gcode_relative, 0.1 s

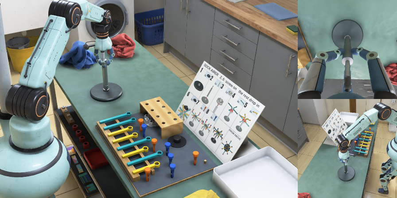R 445 420 181, -1 0 -100, 46 89 0, 20, tips 0 -18 147, 16 9 146, -15 9 146. Base. Camera -156 -1247 1158, 38 74 -56, 89 -46 0

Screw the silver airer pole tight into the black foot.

G91 G1 X-0.1 Y0.0 Z-0.5 A-0.1 B0.0 C-11.5 S5.3
